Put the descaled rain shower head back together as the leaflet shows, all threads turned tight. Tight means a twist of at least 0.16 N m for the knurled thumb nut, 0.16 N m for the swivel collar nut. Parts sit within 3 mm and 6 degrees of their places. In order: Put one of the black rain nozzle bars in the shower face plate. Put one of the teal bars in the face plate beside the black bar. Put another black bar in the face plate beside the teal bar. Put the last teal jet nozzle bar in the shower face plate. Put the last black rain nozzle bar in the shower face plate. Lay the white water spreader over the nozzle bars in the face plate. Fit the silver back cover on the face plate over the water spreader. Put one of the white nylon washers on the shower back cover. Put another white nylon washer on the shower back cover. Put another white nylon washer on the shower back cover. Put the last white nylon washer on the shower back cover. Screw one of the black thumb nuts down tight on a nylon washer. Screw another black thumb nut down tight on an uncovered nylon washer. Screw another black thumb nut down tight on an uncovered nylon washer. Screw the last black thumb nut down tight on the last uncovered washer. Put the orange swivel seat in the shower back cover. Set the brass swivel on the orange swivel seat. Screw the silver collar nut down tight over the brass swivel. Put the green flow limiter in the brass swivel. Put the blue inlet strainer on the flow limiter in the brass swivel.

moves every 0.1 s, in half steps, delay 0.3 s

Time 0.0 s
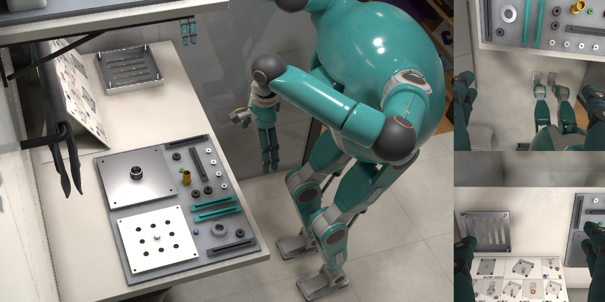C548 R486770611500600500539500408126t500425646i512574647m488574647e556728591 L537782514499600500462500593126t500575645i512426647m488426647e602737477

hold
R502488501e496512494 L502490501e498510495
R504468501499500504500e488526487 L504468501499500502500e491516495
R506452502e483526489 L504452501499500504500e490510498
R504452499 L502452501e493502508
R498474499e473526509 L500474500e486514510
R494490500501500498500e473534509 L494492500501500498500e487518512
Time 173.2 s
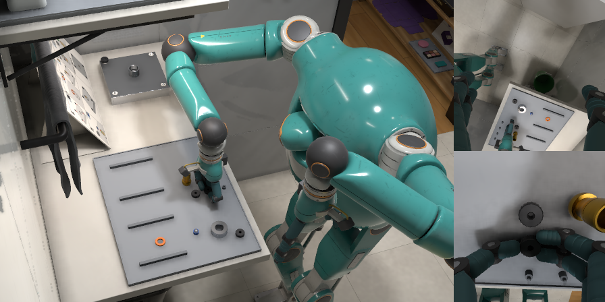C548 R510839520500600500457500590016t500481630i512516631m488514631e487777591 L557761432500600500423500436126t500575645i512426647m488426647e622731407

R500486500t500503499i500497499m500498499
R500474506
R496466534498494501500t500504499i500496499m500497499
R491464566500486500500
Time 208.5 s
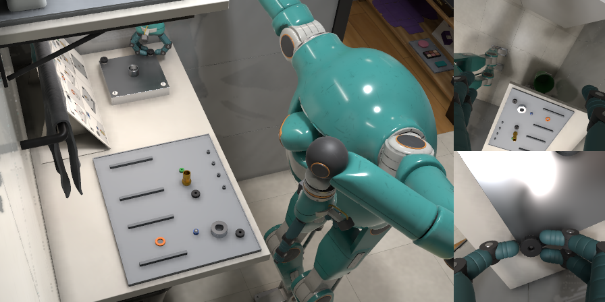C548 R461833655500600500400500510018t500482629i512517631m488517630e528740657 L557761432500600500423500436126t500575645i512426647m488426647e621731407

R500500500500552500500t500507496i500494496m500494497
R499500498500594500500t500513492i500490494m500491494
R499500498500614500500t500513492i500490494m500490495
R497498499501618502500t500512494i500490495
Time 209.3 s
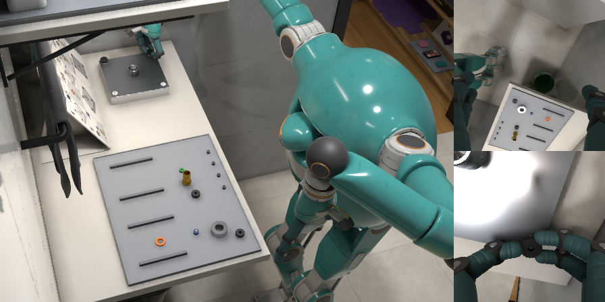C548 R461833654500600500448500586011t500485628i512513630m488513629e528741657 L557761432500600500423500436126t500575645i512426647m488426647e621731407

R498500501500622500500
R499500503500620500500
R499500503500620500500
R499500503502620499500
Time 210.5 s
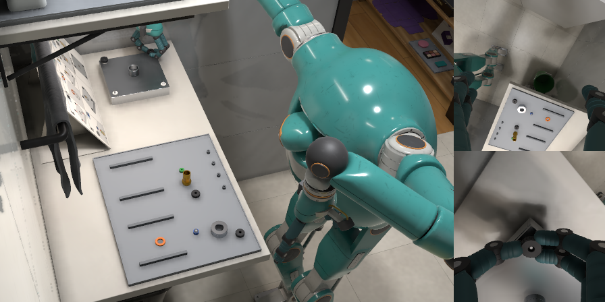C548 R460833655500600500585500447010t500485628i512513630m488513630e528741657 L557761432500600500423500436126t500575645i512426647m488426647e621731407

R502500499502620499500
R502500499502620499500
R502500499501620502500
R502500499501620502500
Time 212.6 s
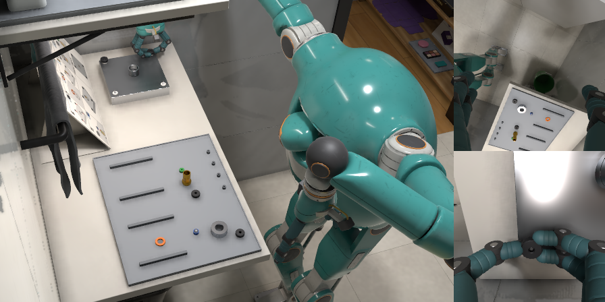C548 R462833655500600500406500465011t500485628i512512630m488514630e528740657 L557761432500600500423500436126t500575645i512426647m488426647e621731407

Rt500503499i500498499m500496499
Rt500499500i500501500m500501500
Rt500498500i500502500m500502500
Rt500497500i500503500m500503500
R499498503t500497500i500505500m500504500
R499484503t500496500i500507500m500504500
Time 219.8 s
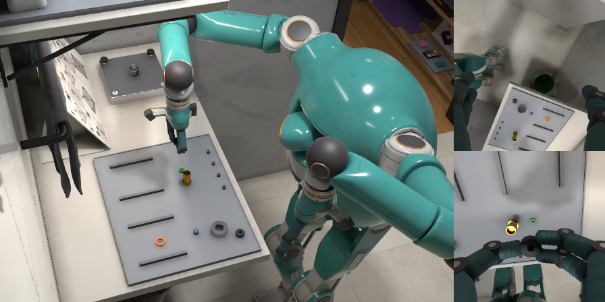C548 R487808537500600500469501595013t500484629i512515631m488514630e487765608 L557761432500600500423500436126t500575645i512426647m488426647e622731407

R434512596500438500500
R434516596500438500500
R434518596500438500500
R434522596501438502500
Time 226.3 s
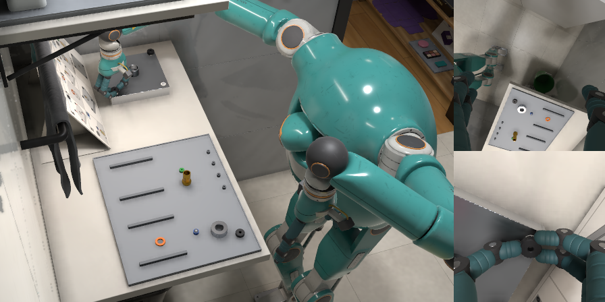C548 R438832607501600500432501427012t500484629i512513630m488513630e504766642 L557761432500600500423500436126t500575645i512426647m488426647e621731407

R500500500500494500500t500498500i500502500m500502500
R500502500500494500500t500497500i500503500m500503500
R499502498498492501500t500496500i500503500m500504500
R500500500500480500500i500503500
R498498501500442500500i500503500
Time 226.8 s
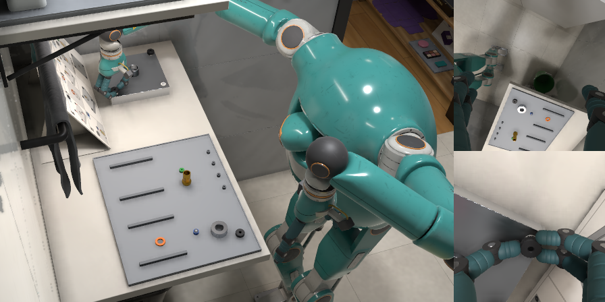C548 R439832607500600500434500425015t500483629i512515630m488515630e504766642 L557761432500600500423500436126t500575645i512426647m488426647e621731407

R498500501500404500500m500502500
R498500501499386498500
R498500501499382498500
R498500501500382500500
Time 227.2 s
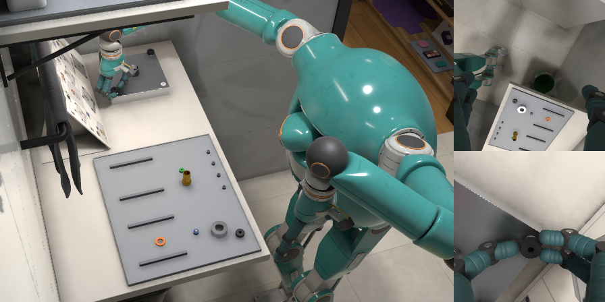C548 R438832607500600500451500413022t500479629i512518630m488519630e504766642 L557761432500600500423500436126t500575645i512426647m488426647e621731407

R500500500500380500500
R500500500500380500500
R499500498499380498500
R497500499499382498500
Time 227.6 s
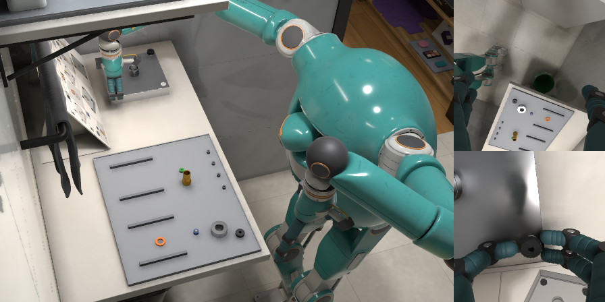C548 R438832607500600500534500406024t500479629i512520630m488520630e504766642 L557761432500600500423500436126t500575645i512426647m488426647e621731407

R497500499500380500500
R499500498500382500500
R501500497500382500500
R501500497500382500500
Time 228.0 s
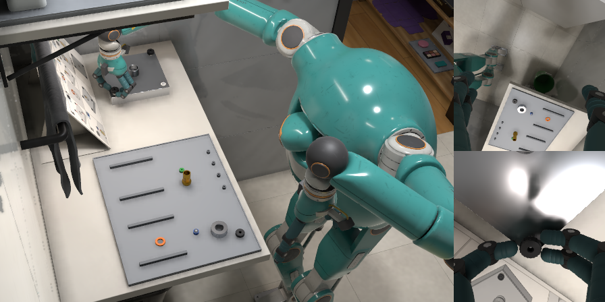C548 R438832607500600500594500467024t500479629i512520630m488520630e504766641 L557761432500600500423500436126t500575645i512426647m488426647e621731407

R501500497500380500500
R501500497499380498500
R502502499499380498500
R502500499500380500500
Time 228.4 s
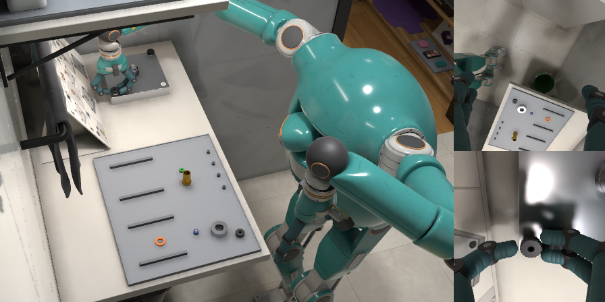C548 R438832607500600500586500551024t500479629i512520630m488520630e504766641 L557761432500600500423500436126t500575645i512426647m488426647e621731407

R502500499500380500500
R503500501500380500500
R501502502499380498500
R501500502499382498500e500492500
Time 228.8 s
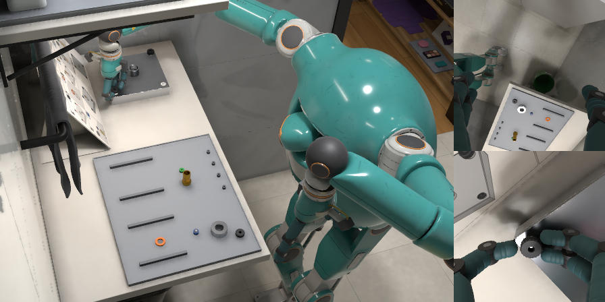C548 R438832606500600500515500599024t500479629i512520630m488520630e504767642 L557761432500600500423500436126t500575645i512426647m488426647e621731407

R500500500500382500500
R501498502500380500500
R501500502500380500500
R501500502500382500500
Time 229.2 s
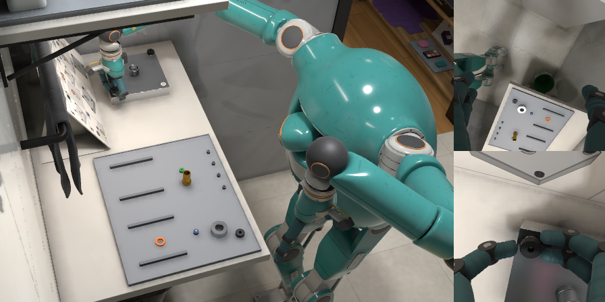C548 R438832606500600500434500575024t500479629i512520630m488520630e504766642 L557761432500600500423500436126t500575645i512426647m488426647e621731407

R499500503500390500500
R499500503500430500500
R500500500500474500500
hold
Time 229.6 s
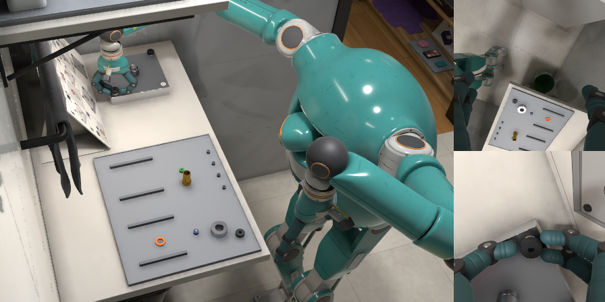C548 R439832607500600500400500497024t500479629i512520630m488520630e504766642 L557761432500600500423500436126t500575645i512426647m488426647e621731407

hold
R500500500499502498500t500505500i500496500m500496500
R501500502499504498500t500506500i500495500
R500500500500506500500m500496500
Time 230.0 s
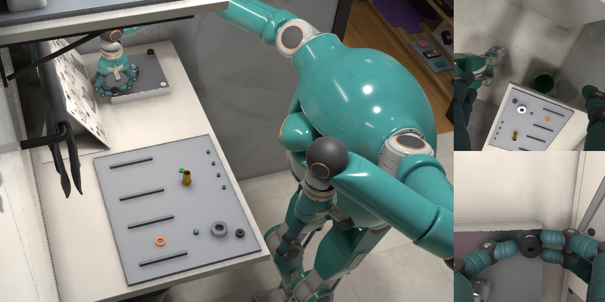C548 R439832607499600500406499465024t500479629i512520630m488520630e504766642 L557761432500600500423500436126t500575645i512426647m488426647e621731407

R500500500500514500500t500503500i500495500m500496500
R500500500500552500500t500498500i500495500m500496500
R499500498500594500500t500500499i500499500m500499500
R499500498502616499500t500503497i500498498m500498498
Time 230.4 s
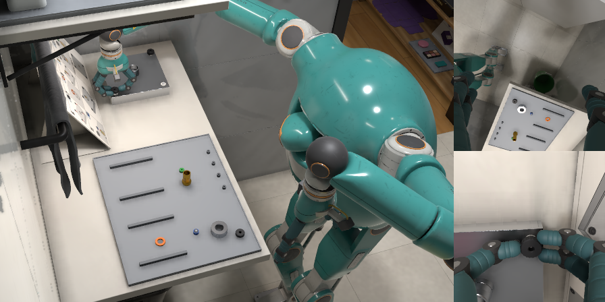C548 R439832607500600500405500469015t500483629i512516630m488516630e504766642 L557761432500600500423500436126t500575645i512426647m488426647e621731407

R500500500502620499500t500507496i500497497m500496497
R500500500501620502500t500507496i500496497m500495497
R500500500501620502500t500508497i500495498m500494498
R498500501501620502500
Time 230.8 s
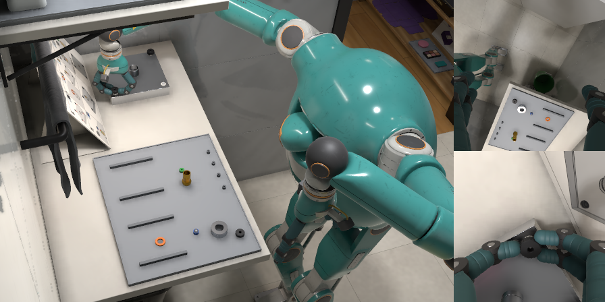C548 R438832607500600500403501525014t500483629i512514630m488515630e504766642 L557761432500600500423500436126t500575645i512426647m488426647e621731407

R498500501500620500500i500494498
R498500501500622500500
R498500501500622500500
R498500501501622502500
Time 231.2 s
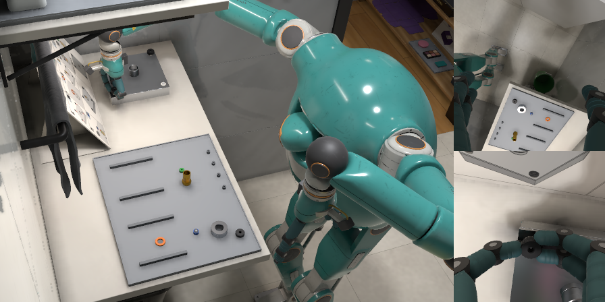C548 R438832606500600500468500595012t500485628i512513630m488514630e504766641 L557761432500600500423500436126t500575645i512426647m488426647e621731407

R498500501501620502500
R499500503500622500500
R501500502500620500500
R501500502500620500500e500492500
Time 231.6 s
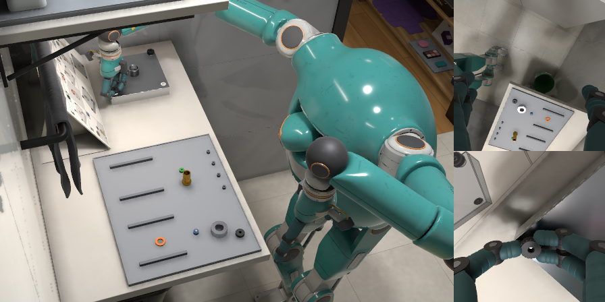C548 R438832606500600500544500590012t500485629i512513630m488514630e504767641 L557761432500600500423500436126t500575645i512426647m488426647e621731407

R501500502501620502500
R501500502501620502500
R501500502500620500500
R500500500500620500500
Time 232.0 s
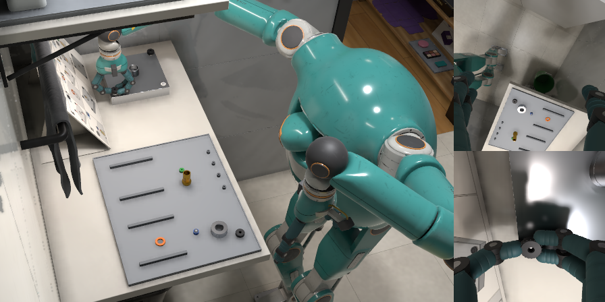C548 R438832607500600500599500511012t500485629i512513630m488514630e504766641 L557761432500600500423500436126t500575645i512426647m488426647e621731407

R500500500501620502500
R500500500501620502500
R500500500500620500500
R500500500500620500500
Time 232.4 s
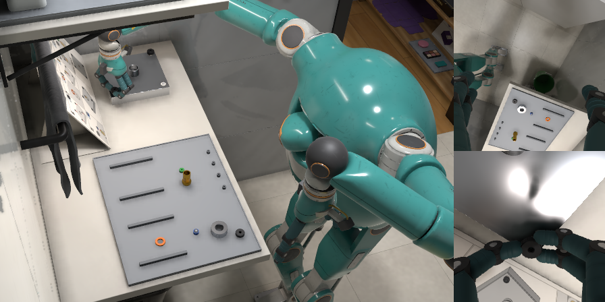C548 R438832607500600500571500430012t500485629i512513630m488514630e504766642 L557761432500600500423500436126t500575645i512426647m488426647e621731407

R500500500501620502500
R500500500501622502500
R500500500500614500500
R500500500500572500500
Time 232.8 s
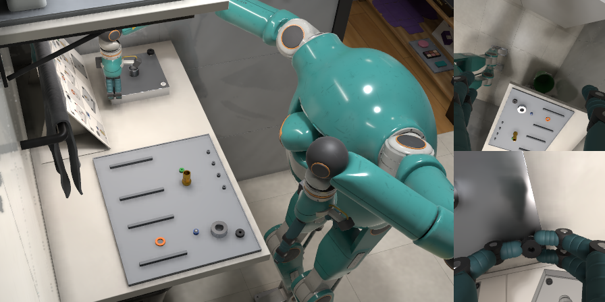C548 R438832607500600500502500400012t500485629i512513630m488514630e504766642 L557761432500600500423500436126t500575645i512426647m488426647e621731407

hold
R498500501500504500500
hold
Rt500505498i500496498m500495498
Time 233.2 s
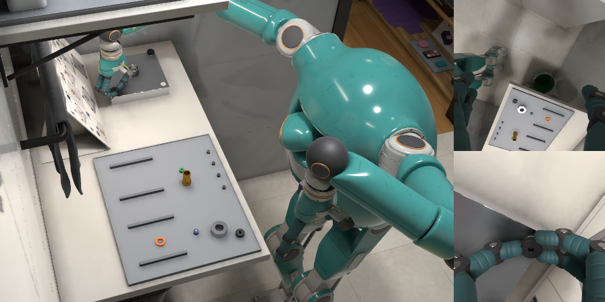C548 R439832607500600500432500427012t500485629i512513630m488514630e504766642 L557761432500600500423500436126t500575645i512426647m488426647e621731407

R498500501500498500500t500502499i500498499m500498499
R499500503500496500500t500499500i500501500m500501500
R499500503500494500500t500498500i500502500m500502500
R501502502500494500500t500497500i500503500m500504500
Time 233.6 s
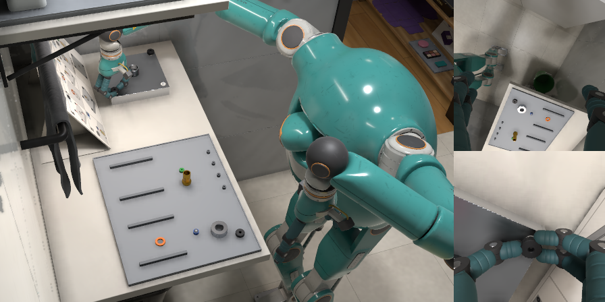C548 R438832607500600500432500427012t500485629i512513630m488514630e504766642 L557761432500600500423500436126t500575645i512426647m488426647e621731407

R500502500500492500500t500496500i500504500m500504500
R500500500500482500500i500504500
R498500501500444500500
R498500501499404498500i500502500
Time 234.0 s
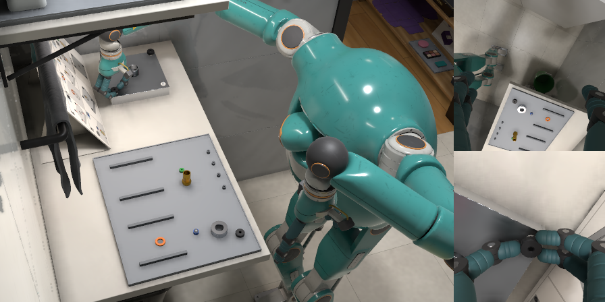C548 R438832607500600500435500424016t500482629i512515630m488516630e504766642 L557761432500600500423500436126t500575645i512426647m488426647e621731407

R498500501499384498500
R499500498500380500500
R500500500500380500500
R500500500499380498500m500501500
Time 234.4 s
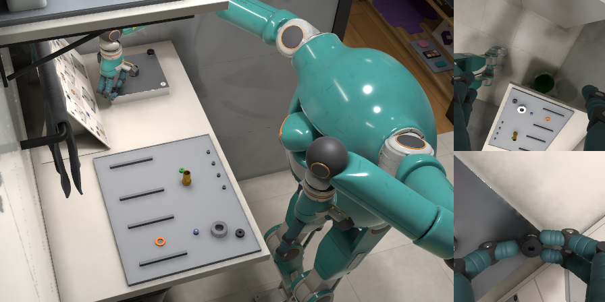C548 R438833608500600500469500405023t500479629i512519631m488519630e504766642 L557761432500600500423500436126t500575645i512426647m488426647e621731407

R497500499499382498500
R497500497500382500500
R499500498500380500500
R501500497500380500500
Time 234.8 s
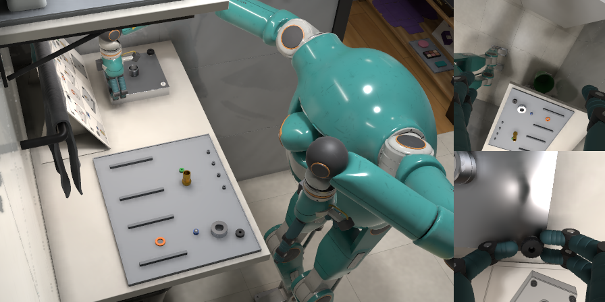C548 R438832607500600500554500416024t500479629i512519631m488519630e504766642 L557761432500600500423500436126t500575645i512426647m488426647e621731407

R501502497500380500500
R499502498500380500500
R499500498499382498500
R502500499499380498500
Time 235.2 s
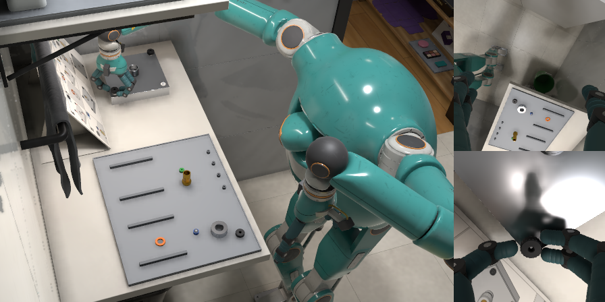C548 R438832607500600500599500487024t500479629i512519631m488520630e504767641 L557761432500600500423500436126t500575645i512426647m488426647e621731407

R502500499500380500500
R502500499500382500500e500492500
R502498499500380500500
R502498499500380500500
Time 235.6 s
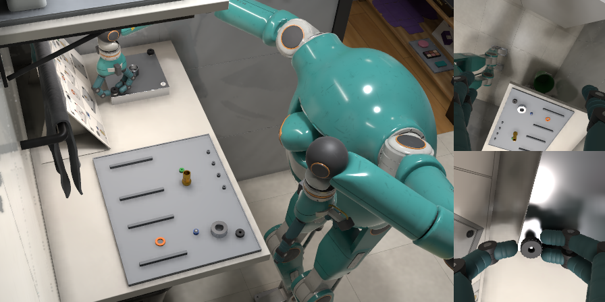C548 R438833607500600500572500569024t500479629i512520631m488520630e504767641 L557761432500600500423500436126t500575645i512426647m488426647e621731407

R503502501500380500500
R501500502499382498500
R501500502499382498500
R500500500500382500500
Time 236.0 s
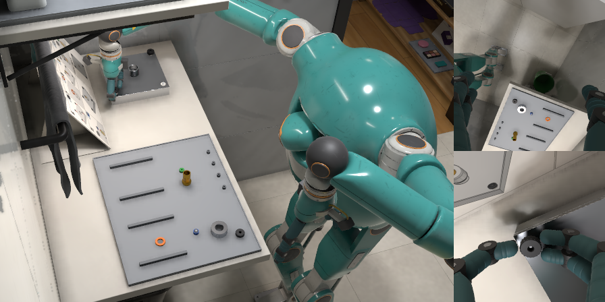C548 R438833606500600500482500598024t500479629i512520631m488520630e504766642 L557761432500600500423500436126t500575645i512426647m488426647e621731407

R500500500500380500500
R501500502499380498500
R501500502499380498500
R501500502500388500500
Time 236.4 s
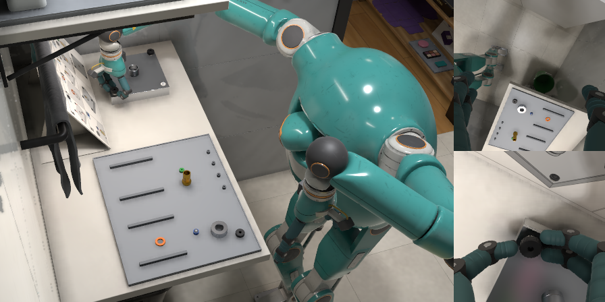C548 R438833607500600500413500549024t500479629i512520631m488520630e504766642 L557761432500600500423500436126t500575645i512426647m488426647e621731407

R501500502500428500500
hold
R500500500500496500500
hold
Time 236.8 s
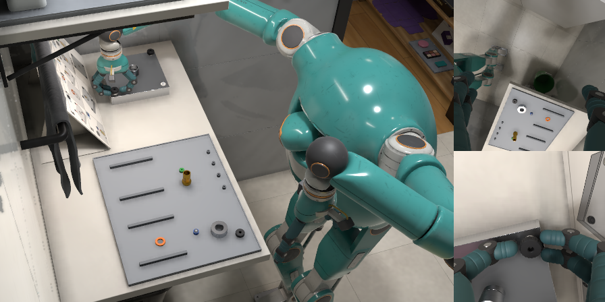C548 R438832607500600500405500470024t500479629i512520631m488520630e504766642 L557761432500600500423500436126t500575645i512426647m488426647e622731407

Rt500504500i500496500m500496500
R498500501500502500500t500505500i500495500m500495500
R498500501500504500500i500495500m500495500
R500500500500506500500t500503500i500495500m500495500
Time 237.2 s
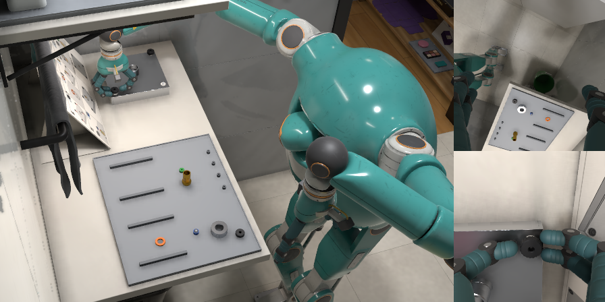C548 R439832607500600500406500465024t500479629i512519631m488520630e504766642 L557761432500600500423500436126t500575645i512426647m488426647e622731407

R500500500500512500500t500498500i500500499m500495500
R500500500500552500500t500500499i500499499m500499499
R499502498500594500500t500503498i500496498m500498498
R501500497500616500500t500507496i500494497m500496497
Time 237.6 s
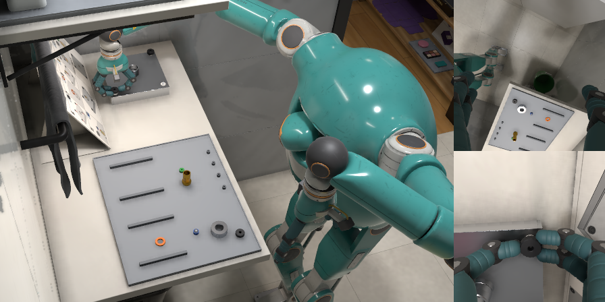C548 R438832607500600500405500470015t500482630i512515631m488514631e504766642 L557761432500600500423500436126t500575645i512426647m488426647e622731407

R501500497500620500500t500507496i500494497m500495497
R499500498501620502500t500508497i500493498m500494498
R499500498501620502500t500507497
R497500499501620502500m500494498
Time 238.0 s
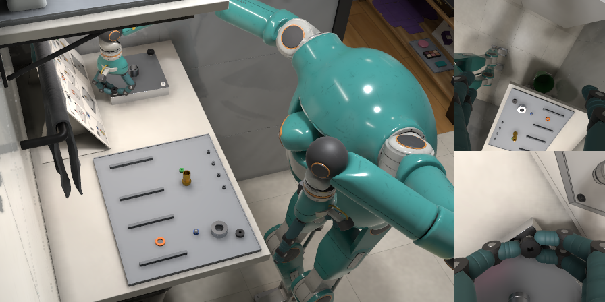C548 R438833607500600500411500546013t500484628i512513630m488513630e504766642 L557761432500600500423500436126t500575645i512426647m488426647e621731407

R497500499500622500500i500493497
R498500501500622500500
R498500501500620500500e499494498
R498500501501620502500
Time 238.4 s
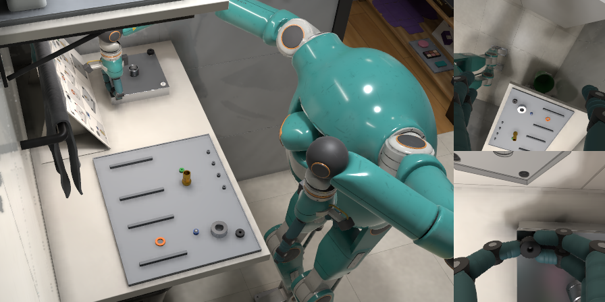C548 R438833607500600500469500595012t500484629i512513630m488513630e504767641 L557761432500600500423500436126t500575645i512426647m488426647e622731407

R496500501501622502500
R496500501500620500500
R498500501500620500500
R499500503501620502500
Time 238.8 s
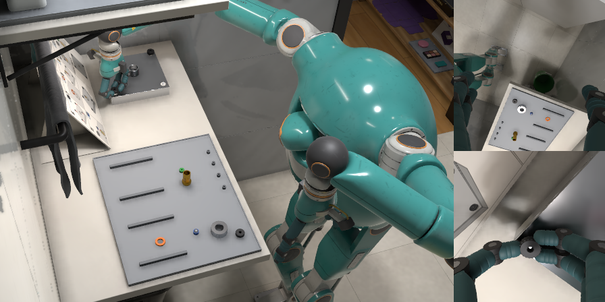C548 R438833607500600500563500577012t500484629i512513630m488513630e504766641 L557761432500600500423500436126t500575645i512426647m488426647e622731407

R499500503501620502500
R499500503500620500500
R499500503500620500500
R499500503500622500500
